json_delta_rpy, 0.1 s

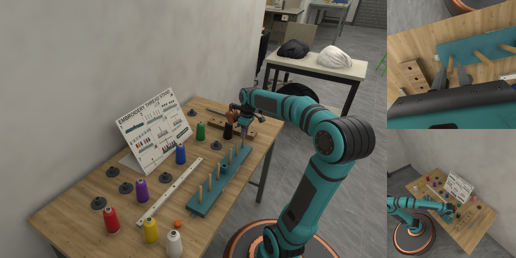R 369 -343 112, 0 0 -100, 10 99 0, 26. Base. Camera 127 733 883, 37 -74 -57, -89 -45 1

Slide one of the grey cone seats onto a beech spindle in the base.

{"arm": {"position": {"x": 0.0, "y": 0.3, "z": 7.8}}}
